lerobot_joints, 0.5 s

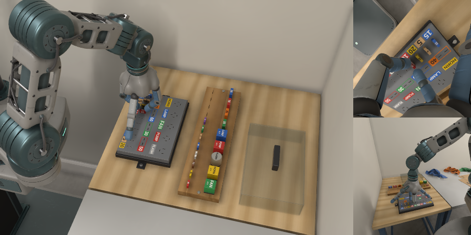R joints 31 -91 16 117 -3 44 63, 367 229 860, 0 7 -100, 100 0 0, 12, tips 0 -16 157, 123 0 139, 0 16 157, -124 0 138. Torso joints 534. Base. Camera 675 -619 1833, -15 64 -75, 97 24 1
{"j1.pos": 31.0, "j2.pos": -91.4, "j3.pos": 15.6, "j4.pos": 116.9, "j5.pos": -2.6, "j6.pos": 44.2, "j7.pos": 62.6, "grip.pos": 8, "thumb_x.pos": 0.0, "thumb_y.pos": -15.9, "thumb_z.pos": 157.1, "index_x.pos": 123.3, "index_y.pos": 0.0, "index_z.pos": 138.9, "middle_x.pos": 0.0, "middle_y.pos": 15.6, "middle_z.pos": 157.3, "ring_x.pos": -123.8, "ring_y.pos": 0.0, "ring_z.pos": 138.3, "t1.pos": 534.0, "forward.pos": 0.0, "left.pos": 0.0, "turn_left.pos": 0.0}

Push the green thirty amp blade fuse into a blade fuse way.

{"j1.pos": 31.6, "j2.pos": -87.8, "j3.pos": 16.7, "j4.pos": 111.6, "j5.pos": -1.6, "j6.pos": 48.0, "j7.pos": 75.1, "grip.pos": 8, "thumb_x.pos": 0.0, "thumb_y.pos": -15.4, "thumb_z.pos": 157.0, "index_x.pos": 123.6, "index_y.pos": 0.0, "index_z.pos": 138.3, "middle_x.pos": 0.0, "middle_y.pos": 16.1, "middle_z.pos": 157.3, "ring_x.pos": -123.8, "ring_y.pos": 0.0, "ring_z.pos": 138.4, "t1.pos": 534.5, "forward.pos": 0.1, "left.pos": 0.0, "turn_left.pos": 0.0}
